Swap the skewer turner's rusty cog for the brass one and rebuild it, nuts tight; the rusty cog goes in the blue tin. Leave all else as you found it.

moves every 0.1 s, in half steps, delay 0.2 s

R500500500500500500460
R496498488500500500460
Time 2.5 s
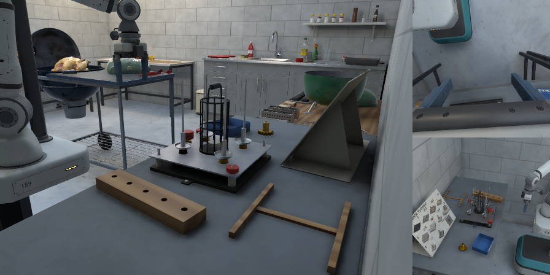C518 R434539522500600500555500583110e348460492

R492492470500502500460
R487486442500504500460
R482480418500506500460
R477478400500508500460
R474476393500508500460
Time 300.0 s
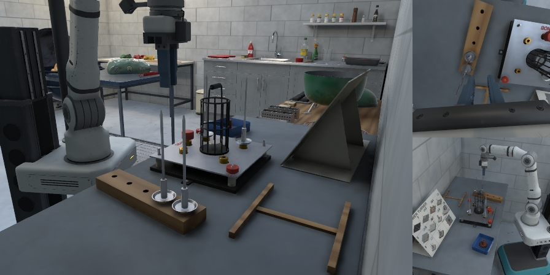C518 R477526403500600501530499596023e418465474

R498516487
R498508494
hold
hold
hold
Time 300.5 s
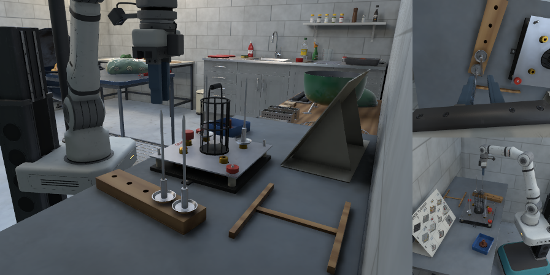C518 R475531397500600500530500596023e419466471

hold
R500514500
R500532500
R501550502
R503558500
R501564502
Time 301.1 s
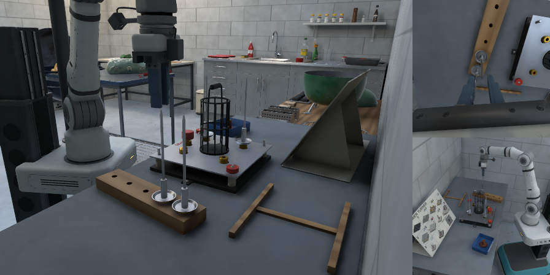C518 R475535397500600500530500596023e420467470

R500562500
R500550500
R500536500
R500518500
hold
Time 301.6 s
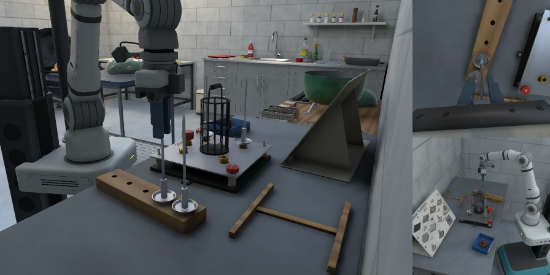C518 R476550397500600500529500596023e421468469

hold
R500500500498500501478
hold
R500500500500500500500
hold
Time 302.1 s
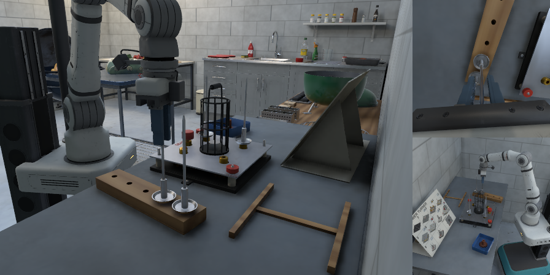C518 R476551397500600500529500596018e421468469

hold
hold
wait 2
R500486500
R500472500
R500456500
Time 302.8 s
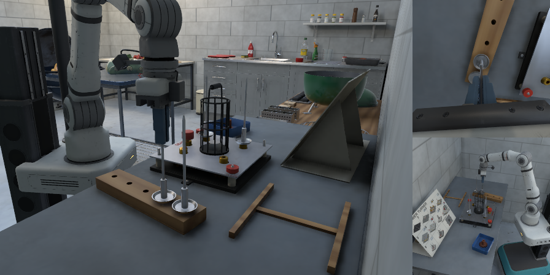C518 R476551397500600500529500596006e421468469

R500446503
R506432508
R513426518
R529434538
R546450558
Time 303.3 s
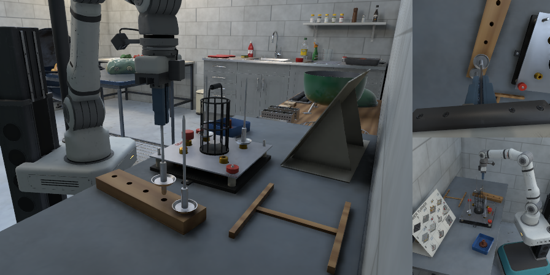C518 R477536399500600500529500596006e420466471

R557472575
R562492579
R563506580
R565512582
R562516581
